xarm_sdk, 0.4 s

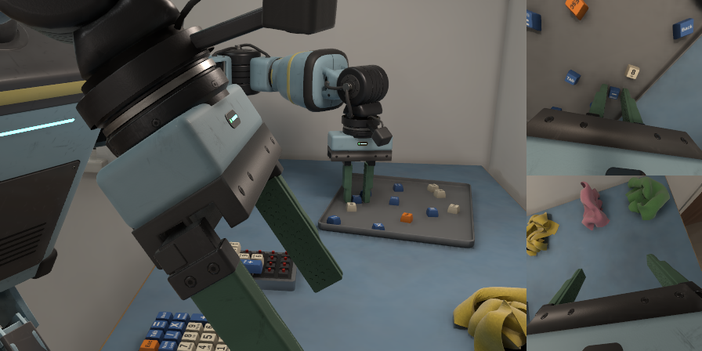R 690 -207 209, 52 22 -83, 39 -92 1, 110. L 417 529 18, 0 0 -100, -82 -57 0, 25. Base. Camera 805 -443 363, -50 82 -28, 85 52 1
right.set_servo_cartesian([690.3, -207.2, 209.5, 179.6, -34.4, 23.1])
right.set_gripper_position(850)
left.set_servo_cartesian([417.1, 529.3, 17.9, -179.9, 0.0, -55.0])
left.set_gripper_position(193)
base.move(0.0, 0.0, 0.0)

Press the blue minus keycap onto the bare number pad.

right.set_servo_cartesian([690.4, -207.4, 209.7, 179.6, -34.4, 23.1])
left.set_servo_cartesian([417.0, 529.3, 18.1, -179.9, -0.1, -55.0])
left.set_gripper_position(89)
base.move(-0.2, 0.0, 0.0)
